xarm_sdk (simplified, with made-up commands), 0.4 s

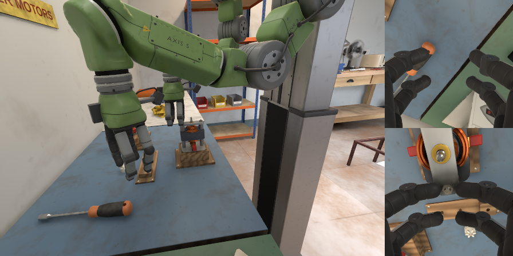R 314 13 961, 0 0 -100, 12 99 0, 14, tips 18 -15 130, 18 15 130, -18 15 130, -18 -14 130. L 412 273 981, 0 0 -100, -54 84 0, 45, tips 18 30 146, 18 -31 147, -18 -30 146, -18 30 147. Base. Camera 311 593 1174, -8 -93 -37, -99 11 -6
right.set_servo_cartesian([314.3, 13.5, 960.8, 180.0, -0.1, 173.2])
right.set_gripper_position(95)
right.move_thumb(18.4, -15.4, 130.2)
right.move_index(18.4, 14.7, 130.3)
right.move_middle(-18.4, 14.6, 129.8)
right.move_ring(-18.4, -14.5, 129.9)
left.set_servo_cartesian([411.6, 273.5, 980.5, -179.8, -0.1, -147.1])
left.set_gripper_position(301)
left.move_thumb(18.0, 30.1, 146.3)
left.move_index(18.4, -30.6, 146.9)
left.move_middle(-18.4, -30.1, 146.5)
left.move_ring(-18.4, 30.1, 146.5)
base.move(0.0, 0.0, 0.0)

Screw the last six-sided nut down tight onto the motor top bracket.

right.set_servo_cartesian([312.1, 23.8, 960.5, 179.9, -0.2, 209.4])
right.set_gripper_position(51)
right.move_thumb(18.4, -12.6, 129.5)
right.move_index(18.4, 13.0, 129.6)
right.move_middle(-18.4, 13.2, 129.6)
right.move_ring(-18.4, -13.0, 129.7)
left.set_servo_cartesian([411.5, 273.4, 980.6, -179.8, -0.1, -147.1])
left.set_gripper_position(300)
left.move_thumb(18.0, 29.3, 146.7)
left.move_index(18.4, -29.9, 146.8)
left.move_middle(-18.4, -29.4, 146.8)
left.move_ring(-18.4, 30.2, 146.5)
base.move(0.1, 0.0, 0.0)
